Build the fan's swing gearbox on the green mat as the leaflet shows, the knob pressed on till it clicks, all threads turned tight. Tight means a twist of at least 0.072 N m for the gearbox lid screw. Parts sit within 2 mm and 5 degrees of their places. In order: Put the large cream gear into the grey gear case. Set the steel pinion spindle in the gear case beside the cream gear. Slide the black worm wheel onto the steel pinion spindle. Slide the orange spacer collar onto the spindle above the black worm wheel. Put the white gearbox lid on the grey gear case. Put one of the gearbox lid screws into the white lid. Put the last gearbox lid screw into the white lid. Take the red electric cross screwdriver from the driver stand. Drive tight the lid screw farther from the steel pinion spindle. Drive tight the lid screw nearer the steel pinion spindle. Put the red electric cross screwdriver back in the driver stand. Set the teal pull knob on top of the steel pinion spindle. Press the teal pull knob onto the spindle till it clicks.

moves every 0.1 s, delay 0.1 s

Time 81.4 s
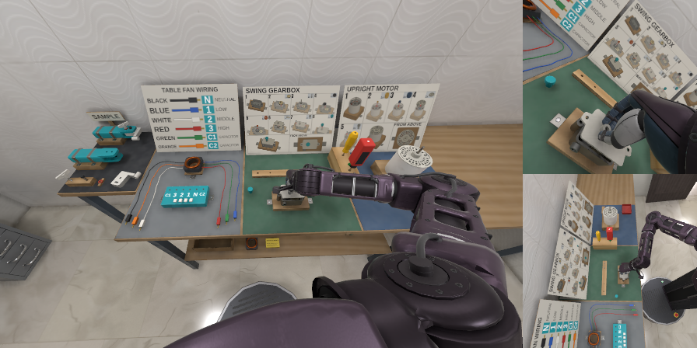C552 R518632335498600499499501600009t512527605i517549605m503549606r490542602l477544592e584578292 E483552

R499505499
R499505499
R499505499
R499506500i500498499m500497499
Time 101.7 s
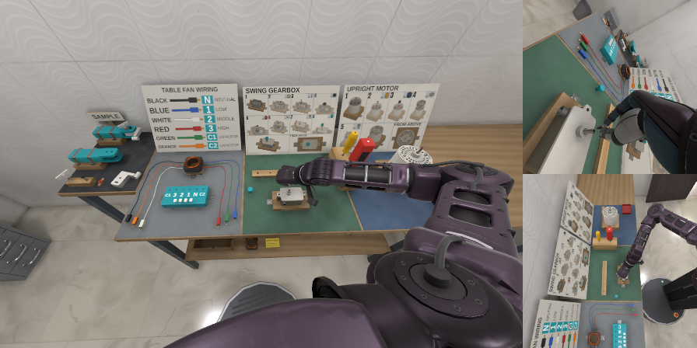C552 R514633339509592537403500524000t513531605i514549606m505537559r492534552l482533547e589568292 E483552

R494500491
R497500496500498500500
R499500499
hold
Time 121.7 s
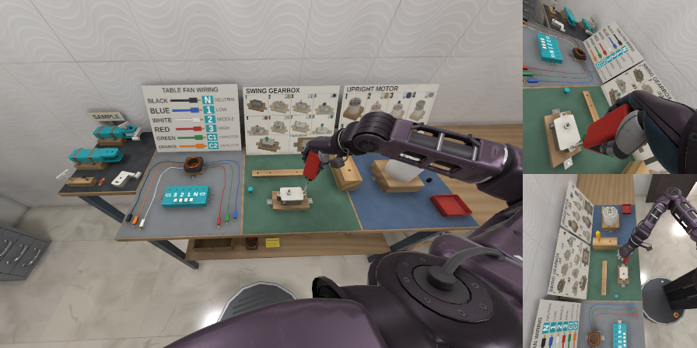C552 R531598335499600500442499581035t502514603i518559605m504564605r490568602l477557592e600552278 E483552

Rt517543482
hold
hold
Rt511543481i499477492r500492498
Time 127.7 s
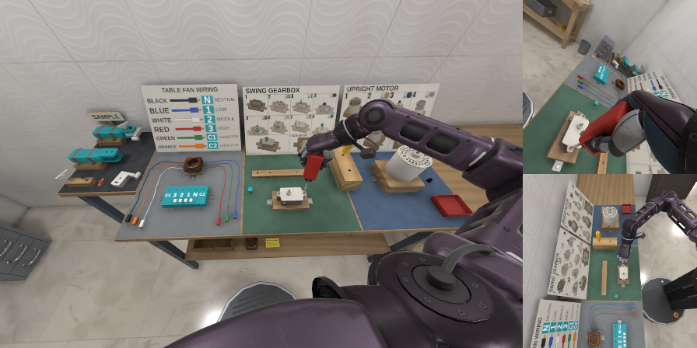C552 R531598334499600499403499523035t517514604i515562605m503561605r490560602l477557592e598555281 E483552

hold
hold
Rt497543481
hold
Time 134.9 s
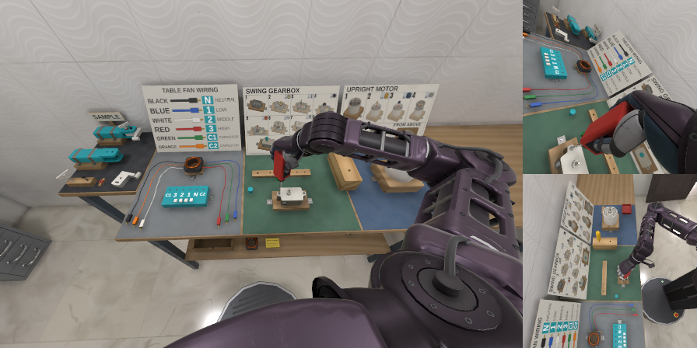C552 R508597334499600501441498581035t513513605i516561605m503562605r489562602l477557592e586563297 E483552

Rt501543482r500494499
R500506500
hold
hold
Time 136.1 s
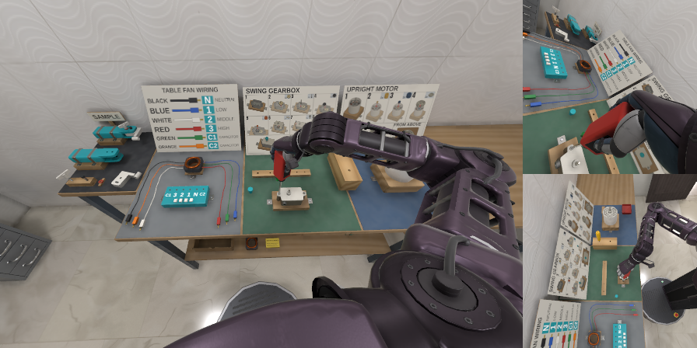C552 R508598334499600501441498581035t512513605i517561605m503562605r489563602l477557592e586563297 E483552

hold
hold
R500506500
hold
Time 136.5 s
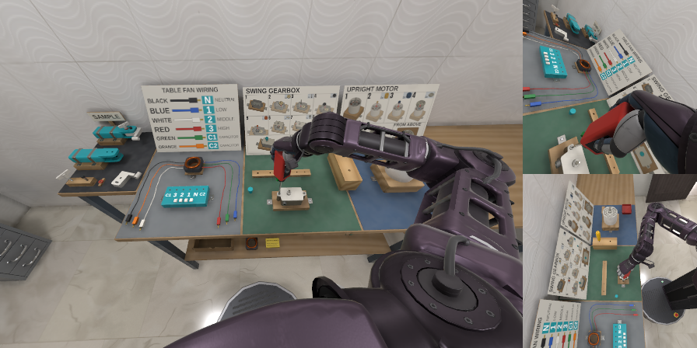C552 R508598334499600501442499581036t512513605i517561605m503562605r489563602l477557592e586563297 E483552

hold
R499507500
hold
R500506499
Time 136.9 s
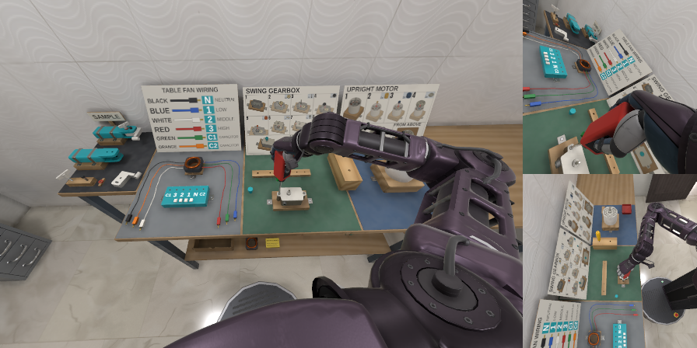C552 R508598334499600501442499581036t512513605i517561605m503562605r489563602l477557592e586564297 E483552

R500506499500501500500
hold
R500506500
R500507500
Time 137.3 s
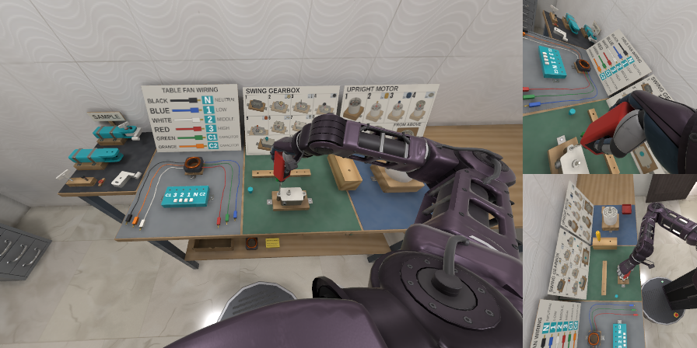C552 R508598334499600502442498582036t512513605i517561605m503562605r489563602l477557592e586564296 E483552

hold
hold
hold
hold
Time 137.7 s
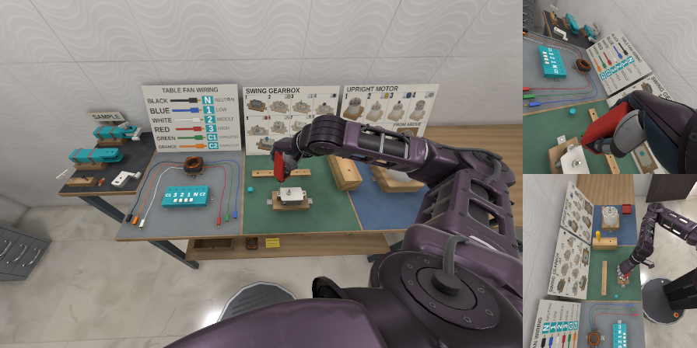C552 R508598334499600502442498582036t512513605i517561605m503562605r489563602l477557592e587564296 E483552

R499506500499501499500
hold
R500507501t509543483i500479493
hold
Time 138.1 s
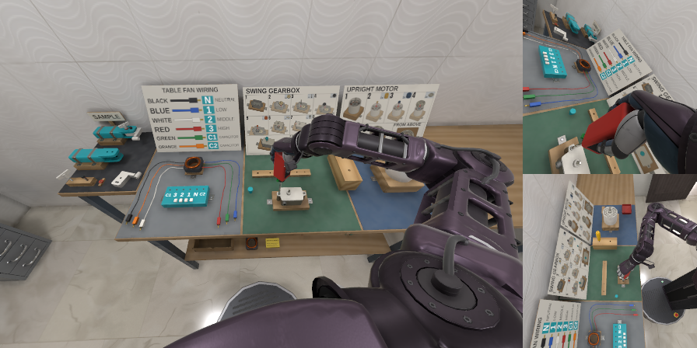C552 R508598334499600501442498582036t507513604i517560605m504563605r488565603l477557592e586564297 E483552

R501506500t510544482
hold
R501507501t514543483r501491498
R499499501500500500500t518543483m499483495
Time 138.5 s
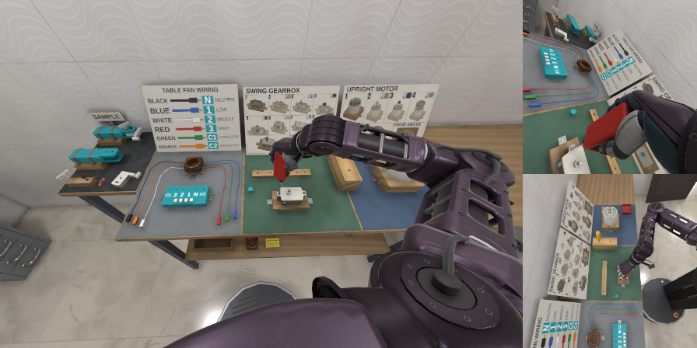C552 R508598334499600501442498581035t502514603i520559605m505564605r488567603l477557592e587564297 E483552

Rt523543483m498481494
Rt525543483
Rt526544482
hold
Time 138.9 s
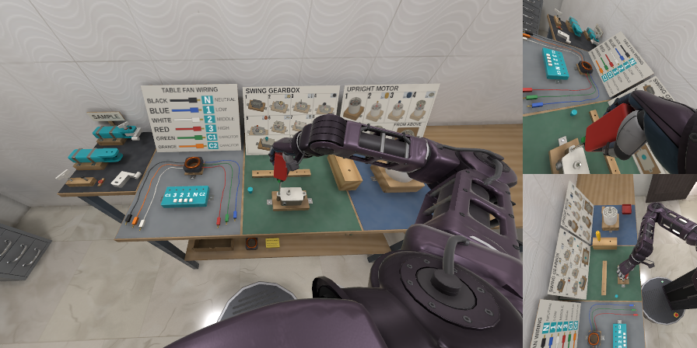C552 R507598334498600501440498580034t499515603i520558604m507565605r488565603l477557592e587564296 E483552

R500499500500502499500
R500499500500498499500
R500499500500494500500
R499498500500492500500t525544481i496480493
R499499499500492500500
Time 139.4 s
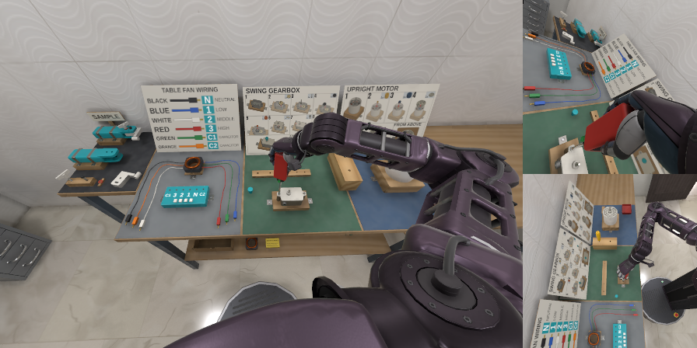C552 R507598334498600501435498576035t502514603i520558605m507565605r488564603l477557592e587563295 E483552

R499499499501493500500
R499499499501494500500
R499499499500495500500
R499499499500496500500
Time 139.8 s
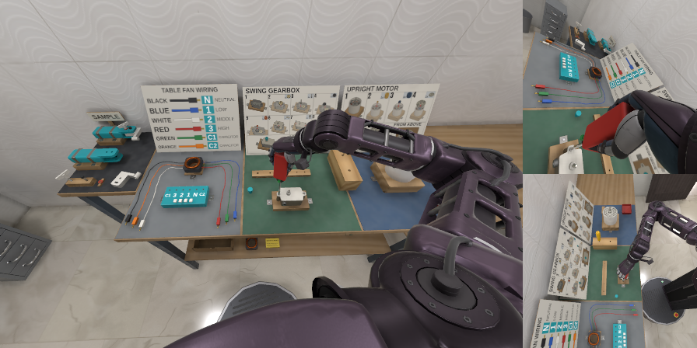C552 R507598334498600501427498568036t506513604i518560605m506564605r487563602l477557592e588563294 E483552

R498499499500496500500
R498499498500496500500
R499499498500496500500m498482494r503494499
R499499499501497500500
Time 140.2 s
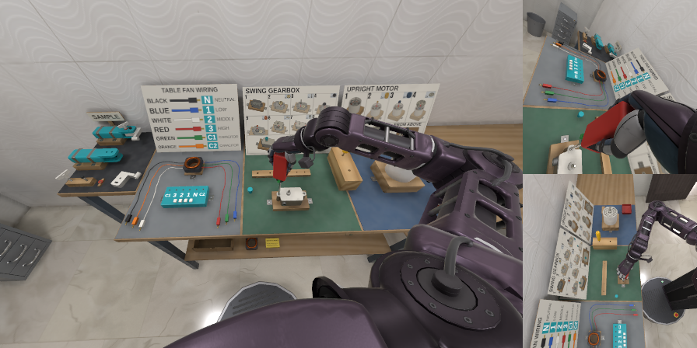C552 R507598334499600500421499561036t510514604i518561605m505564605r487561602l477557592e588562294 E483552

R499499499501497500500
R499499499500496501500t515545479i498476491m498483494r503494498
R499499499500496501500
R499499499501496500500
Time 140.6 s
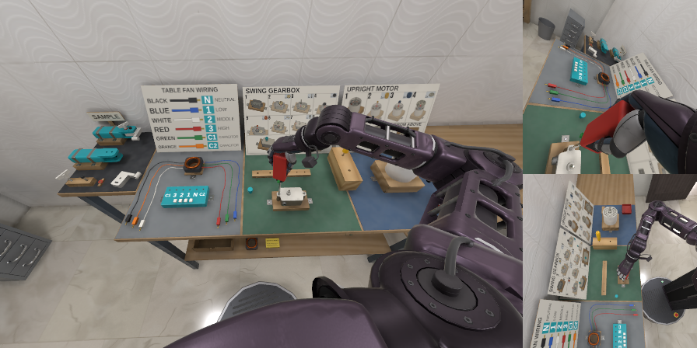C552 R507598333499600500417499556036t512514604i518561605m504564605r487560602l477557592e588562294 E483552

R499499499501496500500
R499499499501496500500
R499499499500497500500
R499499499500497500500t511544480m500484495r504495499
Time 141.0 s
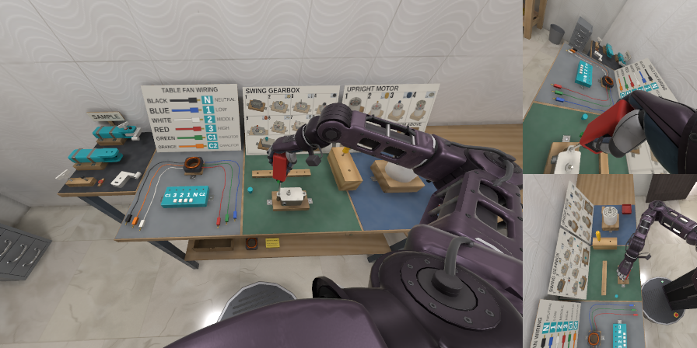C552 R507598333498600500412499548036t515514604i516562605m502563605r486559602l477557592e588562294 E483552

hold
Rt509544481
hold
Rt507544481m501486495r503494498
hold
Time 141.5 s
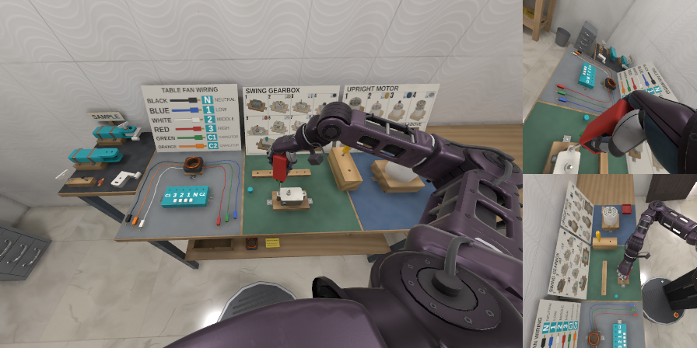C552 R507598333499600500410499544036t517514604i516562605m502562605r487559602l477557592e588562294 E483552

R500499499501500500500
R500499499501498500500
R499499499500497501500t506543481m500485495
R499499499500497501500
R499499499501496500500t503543482
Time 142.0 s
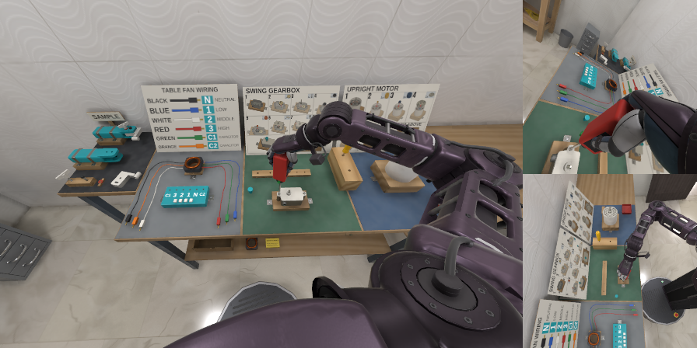C552 R508598333499600500409499541036t518514604i515562605m503562605r487559602l477557592e588562294 E483552

R499499499501496500500
R499499499500496500500
R499499499500495500500t501543482r503495499
R499499499501495500500
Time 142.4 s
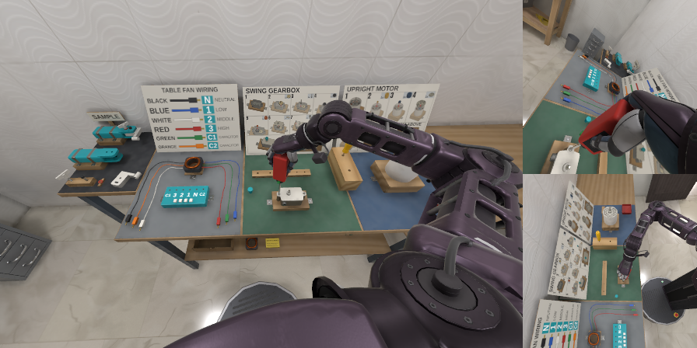C552 R508598333498600500406499535035t519514604i515562605m502562605r487558602l477557592e588562295 E483552

R499499499501495500500t498543482m501487495
R500499499500495500500
R500499499500495500500t496543481i502475491r503495499
R499499499501495501500
